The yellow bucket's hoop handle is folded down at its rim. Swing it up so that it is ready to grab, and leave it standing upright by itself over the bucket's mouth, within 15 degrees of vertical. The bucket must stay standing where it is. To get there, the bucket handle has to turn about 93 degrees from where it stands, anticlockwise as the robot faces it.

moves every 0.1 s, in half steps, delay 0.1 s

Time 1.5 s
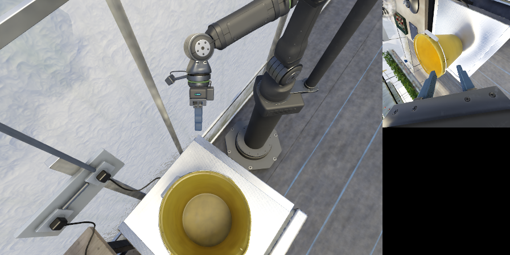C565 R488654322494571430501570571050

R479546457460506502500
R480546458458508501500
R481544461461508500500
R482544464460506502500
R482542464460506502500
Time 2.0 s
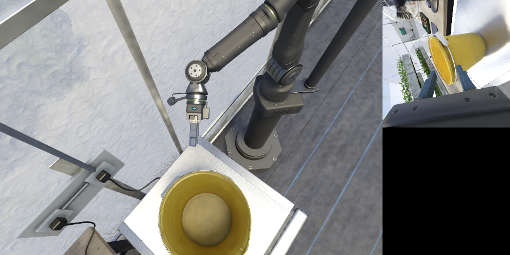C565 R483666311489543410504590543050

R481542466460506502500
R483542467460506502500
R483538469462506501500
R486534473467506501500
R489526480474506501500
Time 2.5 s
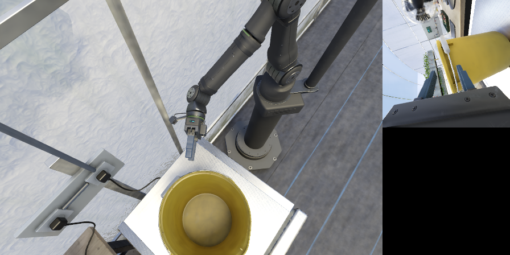C565 R479676302484510402504599509050

R492520486479504499500
R495512492486502501500
hold
hold
hold
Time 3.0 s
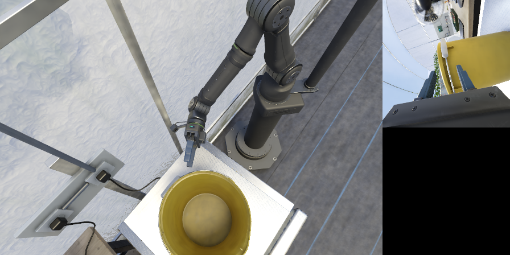C565 R477680300481497402504600496050

R485500482
R469502466
R458504452
R458502452500498500500
R463500460
R473500470
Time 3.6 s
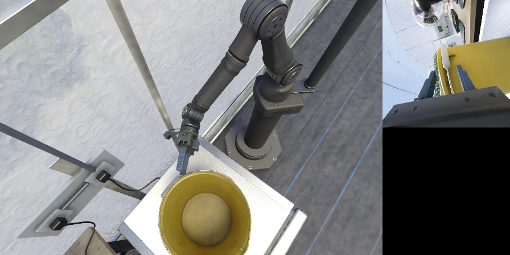C565 R470681291482497402504600496050

R487500483
hold
hold
hold
R499496502502500501470
R499492502504500505500
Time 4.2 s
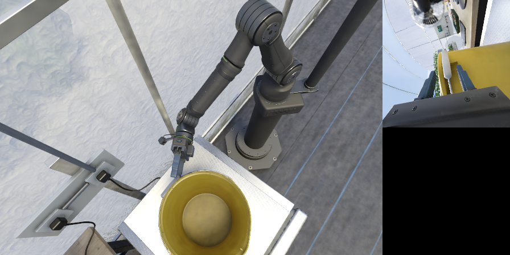C565 R467681287482497402504600496050

R500482500508500510500
R501476498512500514500
R502464497518498520500
R505456496524496526500
R506450494525496529500
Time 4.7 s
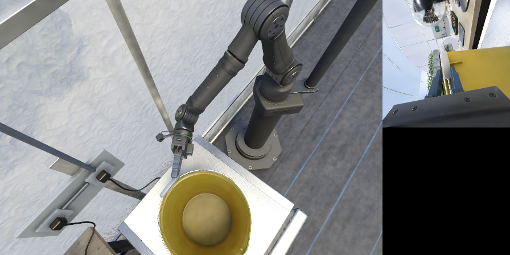C565 R467676287483504402494600505020

R508450491527496530500
R511454486525494529500
R513454482527494530500
R513460478528494528500
R516460477527492525500
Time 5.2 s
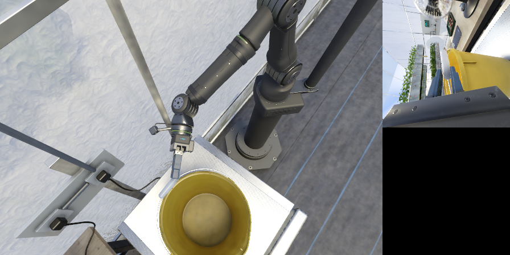C565 R469664284484522404468591527020

R519462476527492525500
R520464477527494525500
R525464478529494526500
R525466478530494524500
R528472477530494524500
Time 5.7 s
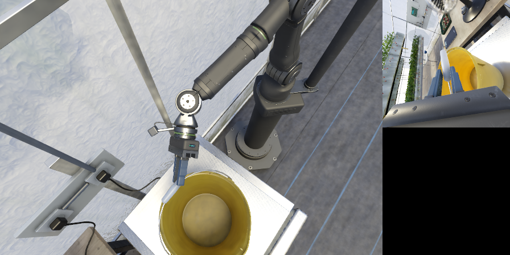C565 R474654278482542411447572545020

R529472475530494524500
R530476473529496526500
R530478473529496526500
R533480471530496527500
R533482471531498525500
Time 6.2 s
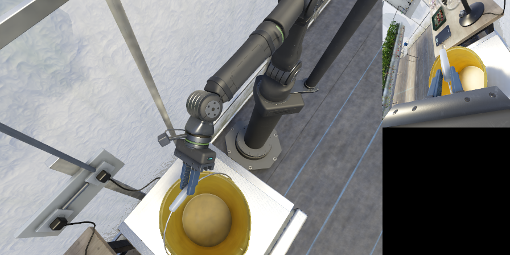C565 R481647272474559423432545557020

R535486472529500526500
R533490471527500525500
R532494473525498524500
R529496475522498522500
R522496483515500518500
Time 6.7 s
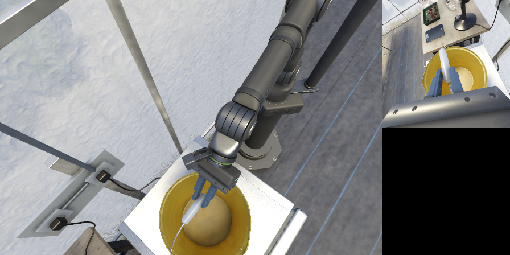C565 R490643264461569439424513564020

R515498486511500513500
R507500492505500508500
hold
hold
R502498504500500500540
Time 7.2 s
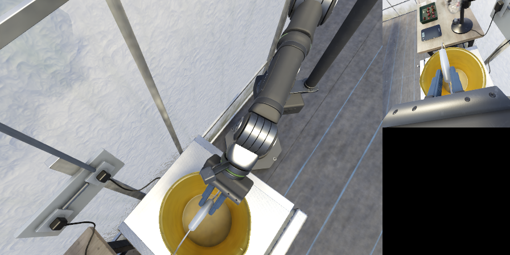C565 R493643261454569445424500564020

R505494508500500500540
R514480515501500498540
R522464525501500498540
R532444537500500500540
R536432545500500500540
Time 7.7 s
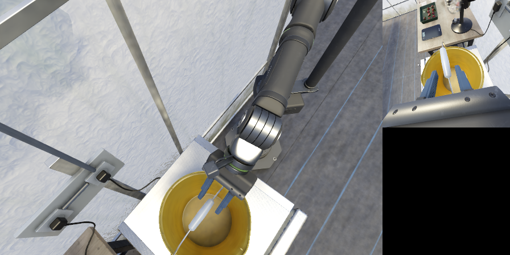C565 R496639264454570445424500564053

R538424546500500500540
R532426540500500500540
R524440530502500501525
R517456522
R508478510
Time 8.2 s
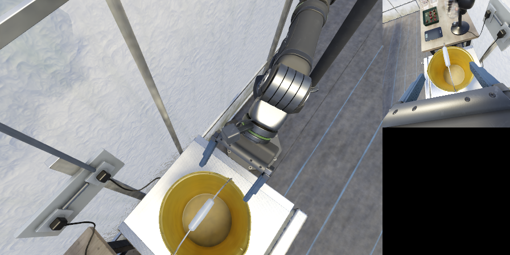C565 R504621275454569445424500564110

hold
hold
hold
hold
hold
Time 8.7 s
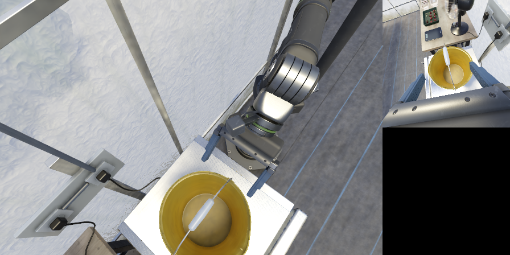C565 R505618276454570445423500564110

hold
hold
hold
hold
hold
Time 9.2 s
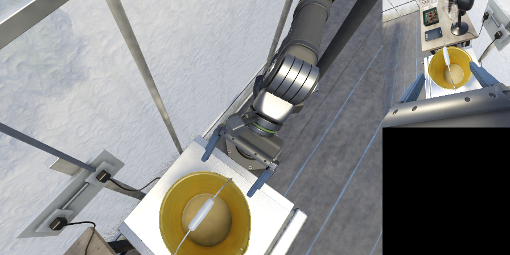C565 R505618276454570445424500564110

done
